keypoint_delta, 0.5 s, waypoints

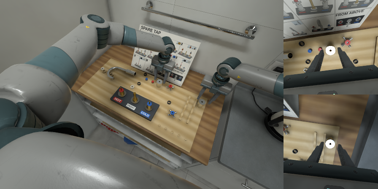R 370 653 396, 0 100 0, 86 0 -50, 54. L 121 663 557, 0 100 0, 87 0 -50, 54. Base. Head 24 56. Camera 737, 0 83 55, 100 0 0

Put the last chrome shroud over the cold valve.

R500500500 L498525499501500501501500501 B500500500
